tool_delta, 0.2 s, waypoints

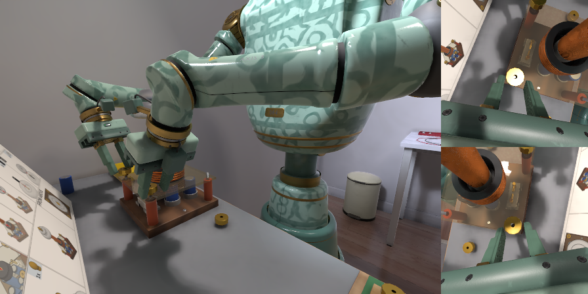R -256 161 485, 42 88 -21, -44 0 -90, 33. L -132 163 361, -35 88 31, 67 1 74, 34. Base. Camera 1046, 0 23 97, 100 2 0

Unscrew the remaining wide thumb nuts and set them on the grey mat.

R509493505500500500500 L510494505500500500500 B500500500
